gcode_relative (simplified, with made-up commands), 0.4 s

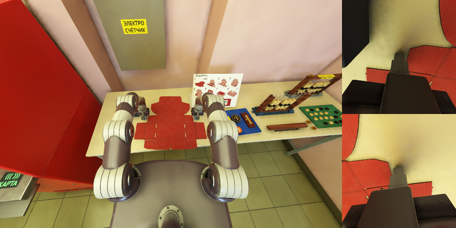R 568 -214 12, 1 0 -100, 1 -100 0, 0. L 566 225 12, 0 0 -100, 0 -100 0, 0. Base. Head 0 54. Camera 14 0 851, 58 0 -81, 0 -100 0

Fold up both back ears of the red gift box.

T1 G91 G1 X-0.4 Y9.0 Z2.8
T2 G91 G1 X0.3 Y-8.7 Z0.9
